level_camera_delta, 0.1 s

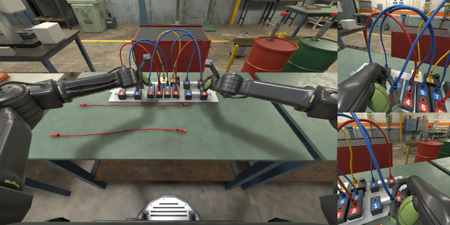R 168 397 517, -46 80 39, 58 -6 82, 2, tips 17 34 106, 23 57 108, 7 45 62, -10 43 56, -22 42 51. L -103 395 556, 49 78 39, 56 6 -82, 3, tips 18 -34 107, 19 -58 108, 7 -46 62, -10 -43 55, -22 -42 51. Base. Head 0 49. Camera 526, 0 75 66, 100 0 0

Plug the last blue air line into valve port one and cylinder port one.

R484518534501501501498t502518490i499484490m500500500r500500500l501499501 L505520541501499500497t502481489i504516489m500500500r500500500l500499500 B500500500
